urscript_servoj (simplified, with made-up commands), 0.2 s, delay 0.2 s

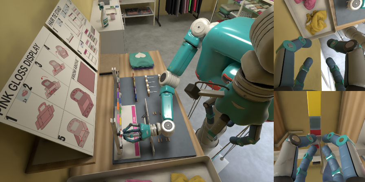R joints 36 7 -52 65 -54 -80 -37, 597 -174 151, 87 -49 -9, 29 65 -71, 19, tips 0 -16 123, 16 0 123, 0 16 123, -16 0 123. L joints 114 41 -75 62 -67 109 -40, 503 142 552, 0 0 -100, 0 -100 0, 42, tips 0 28 123, 28 0 123, 0 -28 123, -28 0 123. Torso joints 566. Base. Camera 750 185 861, -37 -58 -72, -82 57 -3
right: servoj([0.6200, 0.1234, -0.9078, 1.1327, -0.9383, -1.3933, -0.6500])
right: rq_move(217)
right: set_thumb([0.000, -0.016, 0.123])
right: set_index([0.016, 0.000, 0.123])
right: set_middle([0.000, 0.016, 0.123])
right: set_ring([-0.016, 0.000, 0.123])
left: servoj([1.9914, 0.7097, -1.3072, 1.0848, -1.1746, 1.8993, -0.6981])
left: rq_move(170)
left: set_thumb([0.000, 0.028, 0.123])
left: set_index([0.028, 0.000, 0.123])
left: set_middle([0.000, -0.028, 0.123])
left: set_ring([-0.028, 0.000, 0.123])
set_torso([0.566])
set_base([0.000, 0.000, 0.0000])

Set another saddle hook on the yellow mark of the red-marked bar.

right: servoj([0.5546, 0.1283, -0.9706, 1.3075, -0.9590, -1.5235, -0.7202])
right: set_thumb([0.000, -0.017, 0.123])
right: set_index([0.016, 0.000, 0.124])
left: servoj([1.9933, 0.7092, -1.3069, 1.0819, -1.1742, 1.9014, -0.6993])
left: set_index([0.029, 0.000, 0.123])
left: set_middle([0.000, -0.029, 0.123])
left: set_ring([-0.029, 0.000, 0.123])
set_torso([0.565])
set_base([0.000, 0.000, -0.0002])
